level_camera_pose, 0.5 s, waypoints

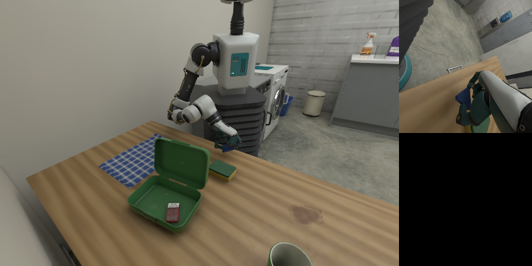R 104 450 646, -5 96 -27, 99 1 -15, 26, tips 16 19 106, 16 75 107, 6 45 63, -10 42 56, -22 42 51. Camera 486, -2 48 87, 100 4 0
R526612412495596473599501485026t500500500i500500500m500500500r500500500l500500500

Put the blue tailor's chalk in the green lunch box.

R521582407496596472599500487010t500504499i501495499r500501499l501499500
